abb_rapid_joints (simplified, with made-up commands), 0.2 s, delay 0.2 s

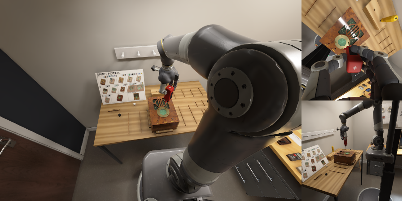R joints -18 0 -14 113 -29 75 28, 493 -1 341, 7 -11 -99, 75 -65 13, 35, tips 0 -24 173, 30 5 171, 0 34 179, -30 32 179. Torso joints 859. Base. Head -5 50. Camera 15 150 823, 63 -6 -77, -9 -100 0
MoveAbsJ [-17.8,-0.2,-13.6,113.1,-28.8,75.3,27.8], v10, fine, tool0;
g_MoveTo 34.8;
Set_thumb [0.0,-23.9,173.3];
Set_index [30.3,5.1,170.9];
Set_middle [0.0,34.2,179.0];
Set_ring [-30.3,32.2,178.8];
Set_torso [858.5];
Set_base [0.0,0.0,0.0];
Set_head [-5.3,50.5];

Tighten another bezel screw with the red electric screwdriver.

MoveAbsJ [-17.7,0.3,-13.7,113.7,-28.3,74.3,28.1], v20, fine, tool0;
g_MoveTo 20.0;
Set_thumb [0.0,8.7,157.6];
Set_index [30.3,5.0,171.0];
Set_middle [0.0,4.2,169.4];
Set_ring [-30.3,3.1,169.7];
Set_torso [857.7];
Set_base [-0.1,0.0,0.0];
Set_head [-5.4,50.5];
